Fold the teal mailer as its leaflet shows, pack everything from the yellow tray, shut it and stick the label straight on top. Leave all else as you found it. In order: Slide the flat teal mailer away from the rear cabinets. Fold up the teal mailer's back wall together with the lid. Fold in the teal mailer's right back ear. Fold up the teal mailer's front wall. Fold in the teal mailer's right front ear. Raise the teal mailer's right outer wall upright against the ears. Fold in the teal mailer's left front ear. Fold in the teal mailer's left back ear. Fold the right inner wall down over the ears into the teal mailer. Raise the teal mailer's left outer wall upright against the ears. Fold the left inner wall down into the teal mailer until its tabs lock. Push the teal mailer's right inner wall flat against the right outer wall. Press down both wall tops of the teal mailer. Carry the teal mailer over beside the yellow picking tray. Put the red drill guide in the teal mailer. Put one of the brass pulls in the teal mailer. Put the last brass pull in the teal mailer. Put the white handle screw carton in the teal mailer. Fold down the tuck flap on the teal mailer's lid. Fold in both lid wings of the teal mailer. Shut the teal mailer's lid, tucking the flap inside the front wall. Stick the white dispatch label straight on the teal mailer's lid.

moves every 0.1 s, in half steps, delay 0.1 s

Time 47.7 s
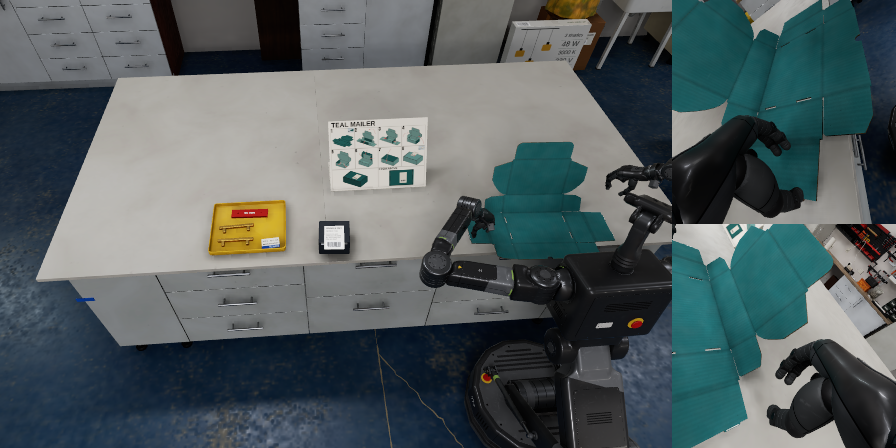C549 R775823575493599507430490571034t515522624i524571625m506571625r490541566l479539559e841815505 L643852545500600500416500446050t515486624i524421625m506421625r490460566l478461559e580808469

R499440496e481472507 L501440496502500501500e506478500
R501440498e482466505 L501442498e508474500
R500448500e485462502 L500448500e508472500
R500452500e488462498 L500452500e508470502
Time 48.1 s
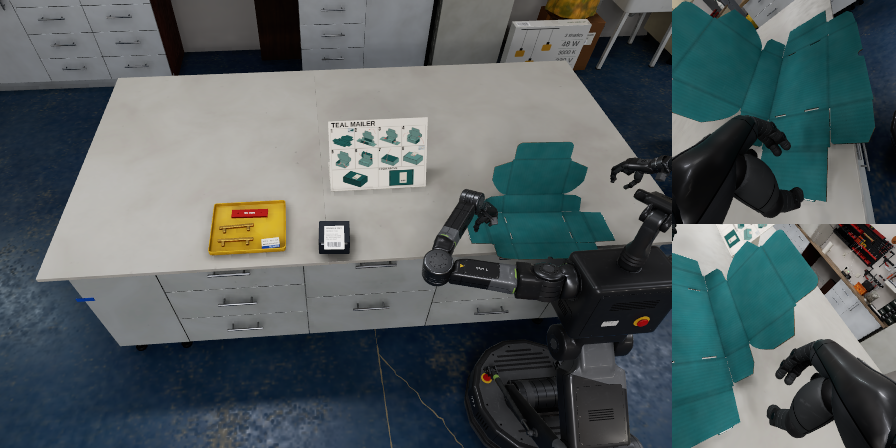C549 R775812574492599508430489571034t515522624i524571625m506571625r490541566l479539559e839809506 L643841545500600501416501446050t515486624i524421625m506421625r490460566l478461559e581804468

R500456500e488464498 L500454500e508472502
R500456500e487466500 L501456498498500499500e508476502
R500462500e487470500 L500462500e510482503
R500476500e489478496 L501476498e510490501
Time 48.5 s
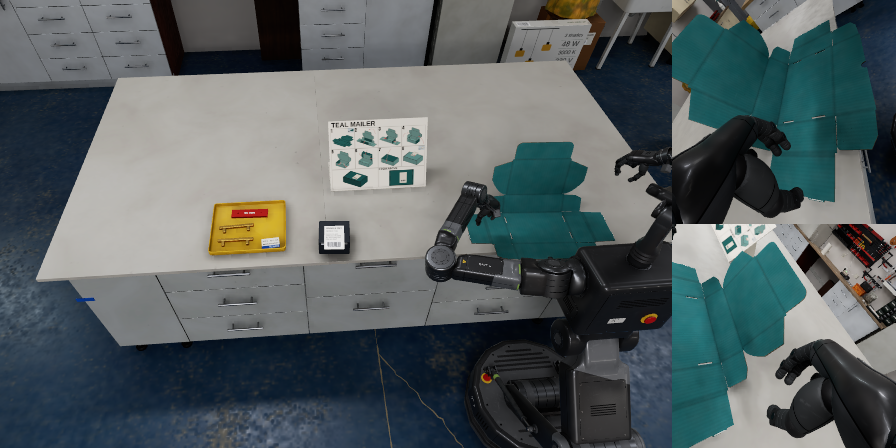C549 R775803575492599508430489571034t515522624i524571625m506571625r490541566l479539559e836802506 L643832545500600501416500446050t515486624i524421625m506421625r490460566l478461559e583798468

Re492492498 Le508502500
hold
hold
R500496500500500500500
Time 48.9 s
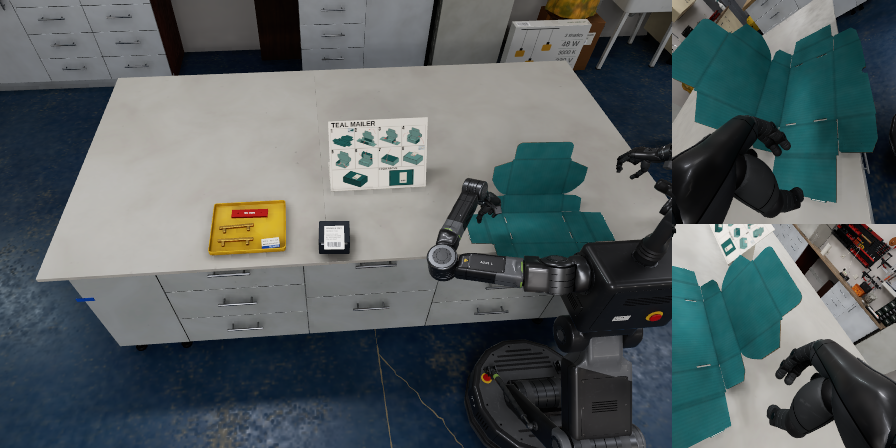C549 R775800575492599508430489571034t515522624i524571625m506571625r490541566l479539559e835800505 L643830545500600500416500446050t515486624i524421625m506421625r490460566l478461559e584798468

L500496500
hold
B494504496
B482511489
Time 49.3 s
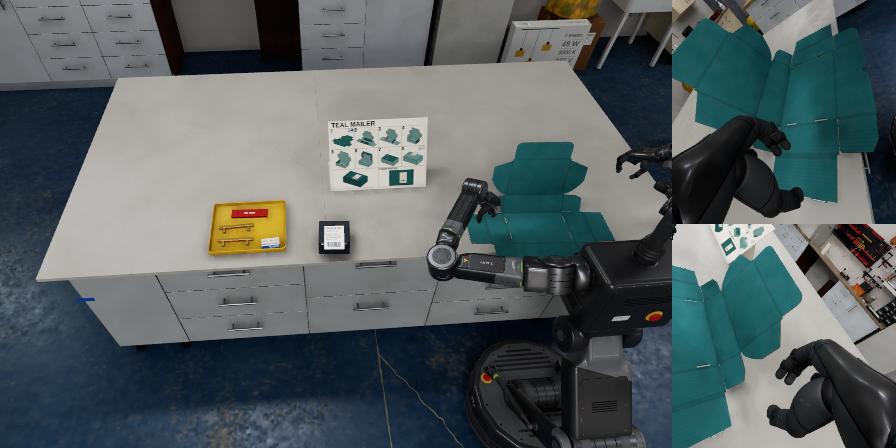C549 R775800575492599508430489571034t515522624i524571625m506571625r490541566l479539559e834800506 L643830545500600500416500446050t515486624i524421625m506421625r490460566l478461559e584798468

L500496494500500500500 B470518482
B466521480
B472517484
L497500501 B486508492
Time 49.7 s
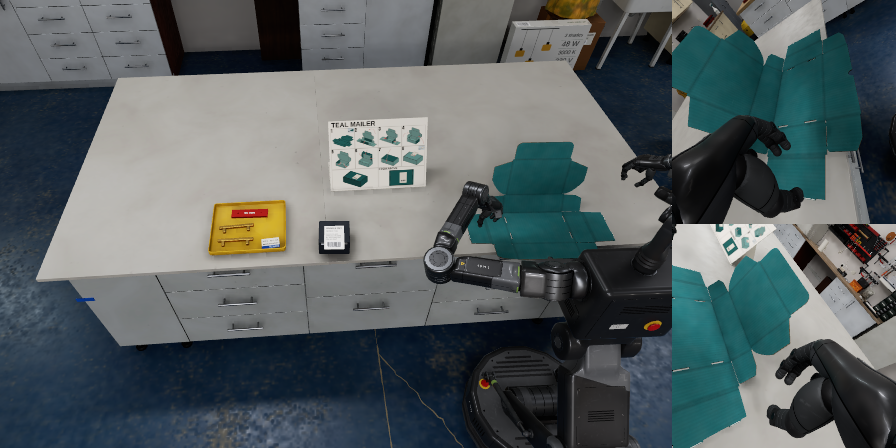C549 R775800562493599508433489574034t515522624i524571625m506571625r490541566l479539559e832800490 L642830537500600500414500450050t515486624i524421625m506421625r490460566l478461559e580798463

hold
hold
hold
hold
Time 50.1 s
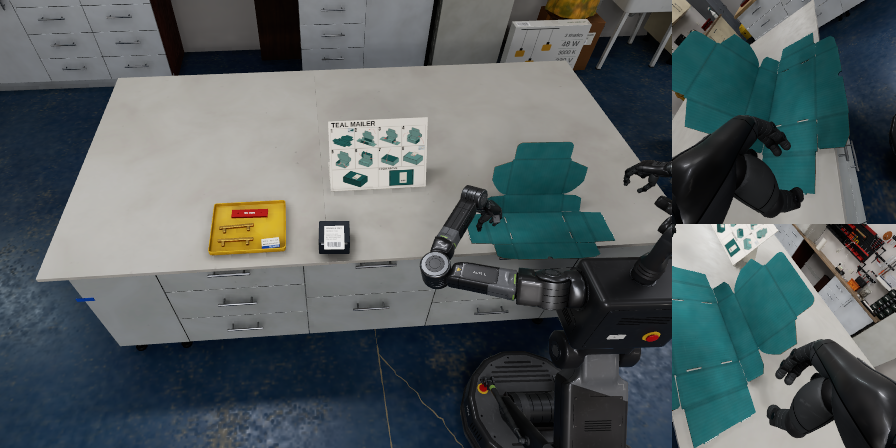C549 R775801558493599508434489575034t515522624i524571625m506571625r490541566l479539559e830800485 L641830535500600500413500451050t515486624i524421625m506421625r490460566l478461559e579798463

hold
hold
hold
hold
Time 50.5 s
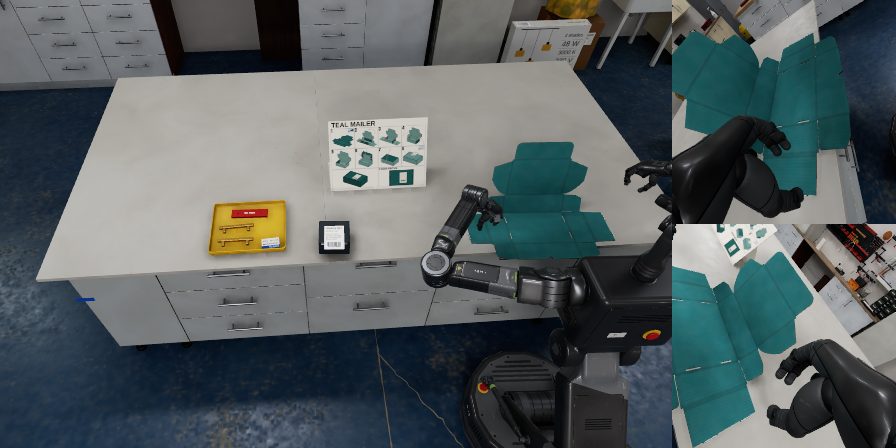C549 R775800557493599508434489575034t515522624i524571625m506571625r490541566l479539559e831800485 L641830535500600500413500451050t515486624i524421625m506421625r490460566l478461559e579798462

hold
R501498498
R500502500 L506500500t500503500i500497500m500497500
R497528518503494503500 L536518518t500508500i500492500m500492500
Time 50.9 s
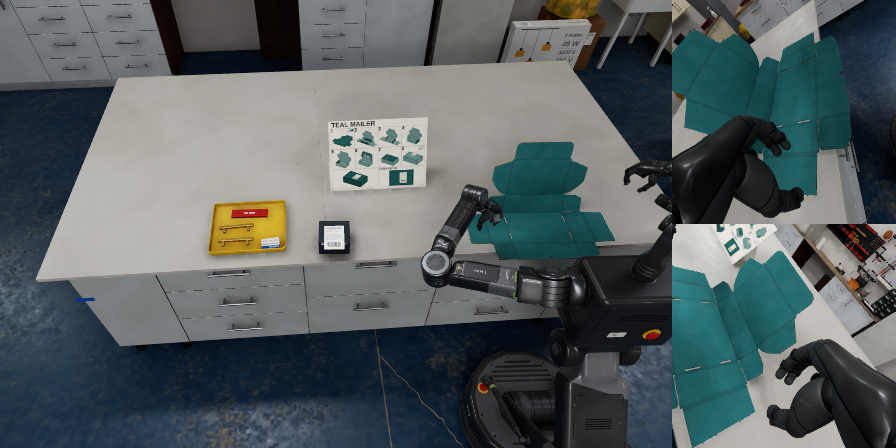C549 R775800558493599508434489575034t515522624i524571625m506571625r490541566l479539559e831800485 L641830535500600500413500451050t515486624i524421625m506421625r490460566l478461559e579798462

R496560541505486506500 L572538537500502500500
R495582555506482508500 L596550549
R494584559507482511500 L599550552500502500500
R493582556507482511500 L603546545
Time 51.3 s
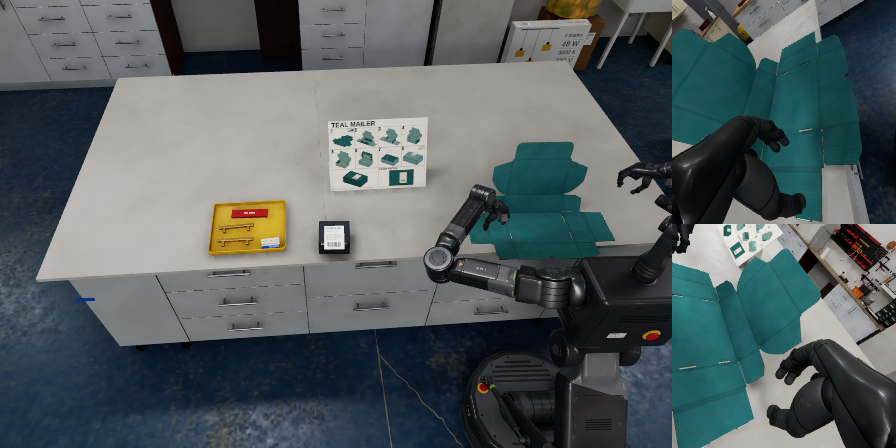C549 R774810564489599510429486569034t515522624i524571625m506571625r490541566l479539559e828805486 L653836541500600500413500452065t515493624i524413625m506413625r490460566l478461559e585804472

R492580552508482509500 L606540535502502501500
R492578552508484509500 L610534522502504501500
R492580552508484509500 L613528512
R493580556508482509500 L618526510503504499500e573522556
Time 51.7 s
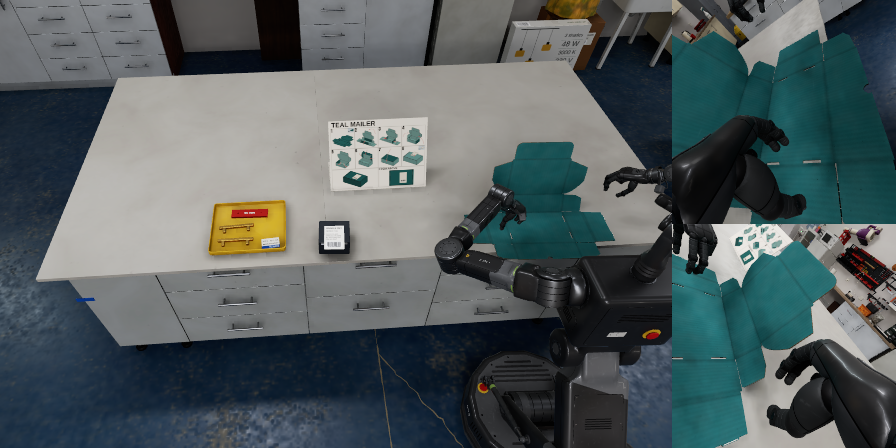C549 R773826576481597512423478560034t515522624i524571625m506571625r490541566l479539559e822813489 L673845549500600499412499453066t515493624i524413625m506413625r490460566l478461559e598812486

R491580556508482509500 L618524510503504499500
R491578556510482509500 L613528508500506500500
R488576551508484507500 L601532506
R473568533506488506500 L566544504
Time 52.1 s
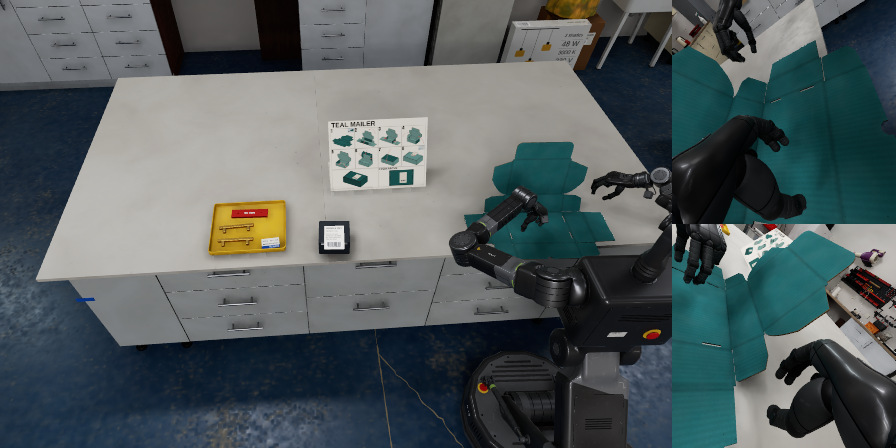C549 R771843587473595514418470549034t515522624i524571625m506571625r490541566l479539559e811817496 L697850551500600500410500456066t515493624i524413625m506413625r490460566l478461559e613816496

R453552510505492504500 L525552500503500499500
R438528489 L501548498
R438504476504498501500 L497532497
R464490461507498513500 L495530496
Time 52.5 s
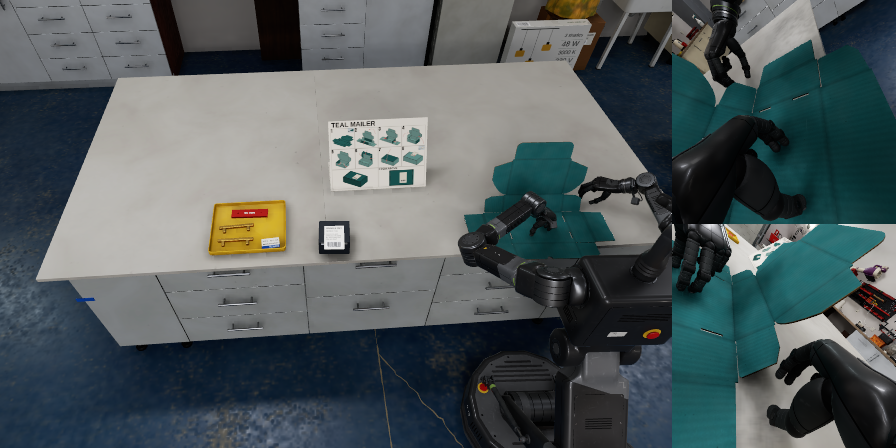C549 R763854591469594515416465542034t515522624i524571625m506571625r490541566l479539559e803821500 L706858552501600501410501456065t515494624i524414625m506414625r490460566l478461559e620821498

R491486447513494527500
R501482435513492531500i500501500e544546434 Lm500498501
R492480431511490526500 Li500498500
R473478433509488519500i501501500 Lt501499501m501496501
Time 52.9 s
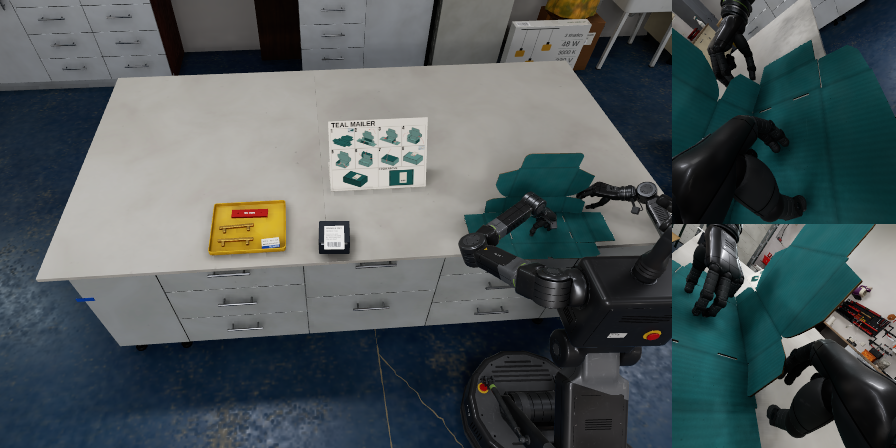C549 R758851582456588520420452537034t515522624i523571625m506571625r490541566l479539559e808829490 L706858552501600501410501456065t515495624i524414625m506415625r490460566l478461559e621821498

R454480439506486514500 Li500497500
R435482461505484512500 Lt501498501m501495501
R422486482502484513500m500501500 Li500496500
R412490508504484514500m500504500
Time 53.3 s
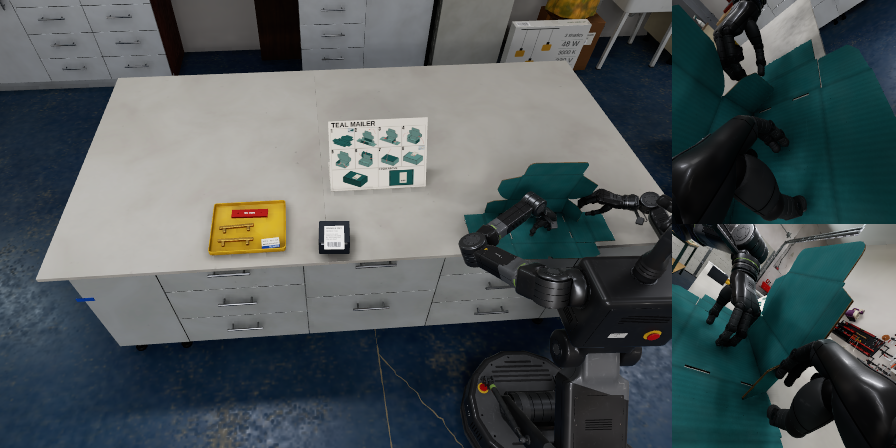C549 R751848570445581521424442528032t515522624i524571625m506568625r490541566l479539559e810834483 L706858552500600501410500456065t515495624i524415625m506415625r490460566l478461559e621821499

R418496527503486511500m501505500 Lt501497501i500495501m500494502
R437504535504488508500
R466506529503490505500
R521496507
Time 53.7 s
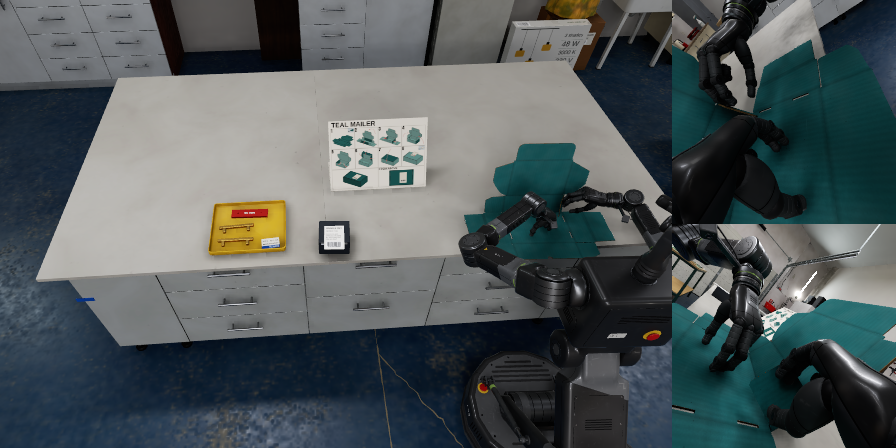C549 R736846573437576517427435519034t515522624i524572625m507571625r490541566l479539559e799836490 L706858552500600501410501456066t515494625i524412626m506414625r490460566l478461559e621821499

R573486489499498502500i499500500m500501501 Lt501497500m500500501
R606488496 Lt501490500i500504500m500504500r500500498l501500498
R605498512m499499500 Lt501482499i499508500m500508499r500500497
R570502518 Lt501480499i500509500m500509499l501499497
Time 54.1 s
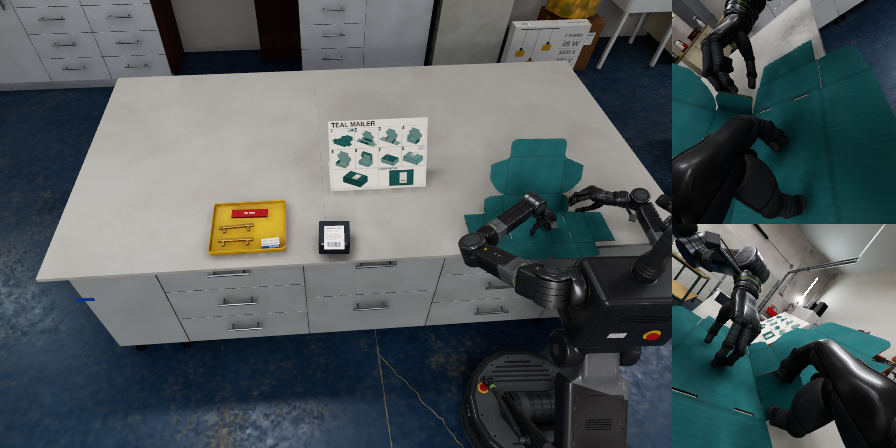C549 R746845573435575515427434517035t515522624i524572625m507573626r490541566l479539559e803834490 L706858552500600501410501457067t515494625i523411626m506414625r490460566l478461559e621821499

Lt501481499i500508500m500506499r500500497
Lt501485499i500508500m500499500r500500497l501500498
Lt501489500i500507500m500496501l500500498
Lt501492500i500506500m500495501r500500497l500500498
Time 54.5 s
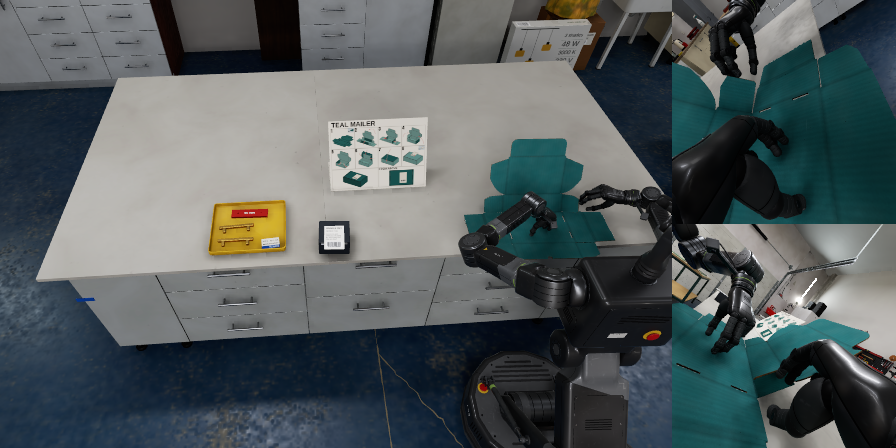C549 R755845575435575515427433517035t515522624i523572625m506572625r490541566l479539559e804831491 L706858552500600501410500456062t515493624i524410626m506421624r490460562l479460556e621821499

Lt501494500i500505500m500496500l500500498
R499500504 Lt501495500i500504500m500495500r500499498l500499498
R498500506 Lt501496500i500503500r500499500l500499500
R498502506 Lt501497500i500502500r500499502l500500502
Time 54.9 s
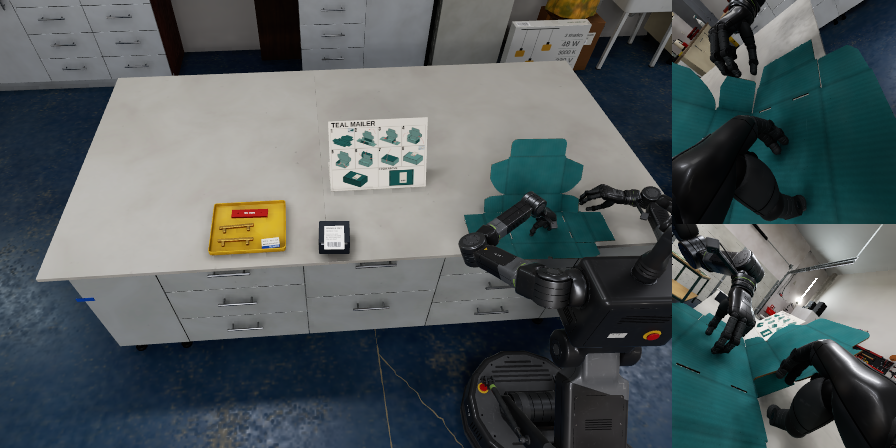C549 R755845575435575515427434517035t515522624i523572625m506572625r490541566l479539559e804831491 L706858552500600501410500456065t515494624i524411625m506417625r490459559l479460553e621821499

Lm500497501r500500503
Lr500500503l500501503
R497498501 Lt500497501
Lr500500502
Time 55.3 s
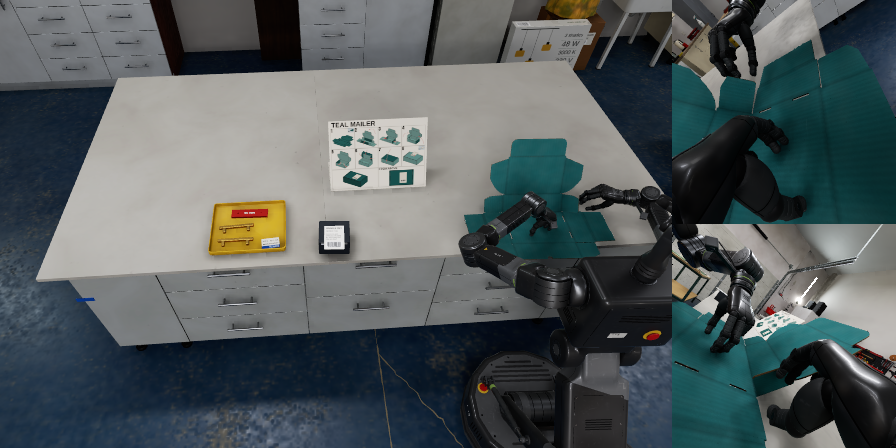C549 R755846575435575515427434517035t515522624i523572625m506572625r490541566l479539559e804831492 L706858552500600501410501456066t515495624i524412625m506416624r490459562l478460556e621821499

R499500491498502493500t500497500i500502500m500503500e516500488 L493518496l501500501
R498504466494504479500e542504465 L493496496
R496506440491508468500e563502446 L488476490501496498500t501490500i500505500m500504500
R492506426489508461500e565496441 L478466476507484492500t502476498i499512500m500512499r500500499l500500499
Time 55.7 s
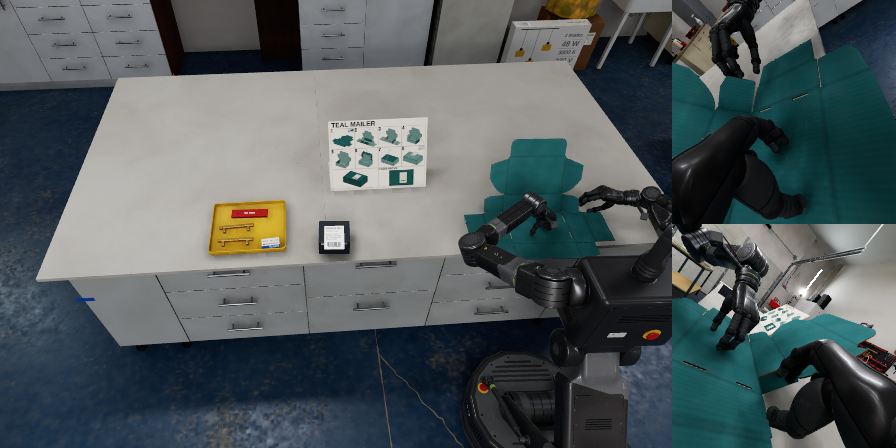C549 R755847572442580514422440520039t515520624i523573625m506574625r490541566l479539559e807831489 L706858552500600500410500456064t515493625i524413625m506415625r490459563l479460557e621821499

R488504423489508461500 L467466465513472485500t503463492i499518499m500520496r500500497l500500498
R485504426489508461500 L459476456516466482500t500502500i500501500m500500501r500501503l500500502
R465502439490506463500 L461478458516464482500t499509502i501500501m500499502
R425500464490504465500 L463480459516464482500t498512503i501499500m500497502
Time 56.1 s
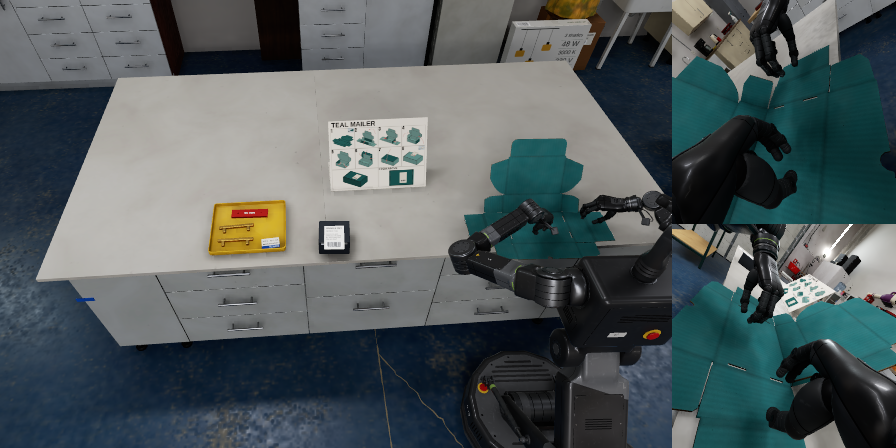C549 R754849557467594511411465529040t515519624i523574625m506575625r490541566l479539559e819829479 L700852546508599509420512441032t516472623i523424625m506426624r491460564l479461558e611822491

R390498484489502467500 L462482461514464483500t500485497i500511499m500509498r499500499l500500499
R372496495489500469500 L461482458514464483500t500499500i500501500m500501500r499500500l500500501
R372500502490502472500t500498500i500503500m500502500 L466484456516466484500i500502500m500500501
R379510519491508476500 L476492449518468483500r500500501
